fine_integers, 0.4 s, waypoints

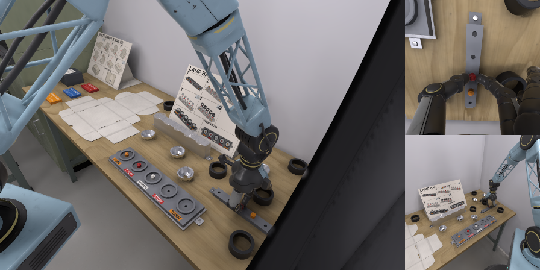R 442 -474 887, 1 -1 -100, 90 -43 1, 12, tips 0 -18 175, 30 117 163, 0 17 179, -30 118 163. Camera -55 -470 1487, 79 22 -58, 30 -95 4
44228,-47436,88655,26456,16734,69,1156,0,-1811,17482,3034,11736,16293,0,1675,17856,-3034,11779,16286

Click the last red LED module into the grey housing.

44221,-47440,88855,26466,16743,57,1240,0,-1900,17504,3034,11899,16165,0,1790,17870,-3034,11926,16165
